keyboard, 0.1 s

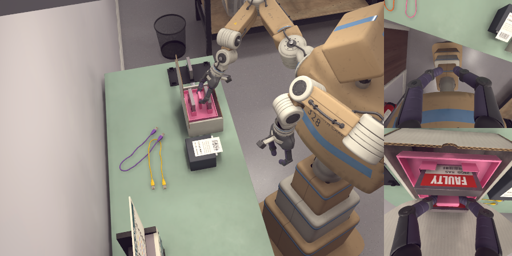R -45 1222 1094, -49 87 -9, 18 -1 -98, 37, tips 0 -27 145, 0 27 146. L 208 1029 650, 0 100 0, -50 0 87, 20, tips 0 19 146, 0 -18 146. Base. Camera 1354, -5 80 60, 100 7 0

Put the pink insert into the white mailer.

R> f15 x15
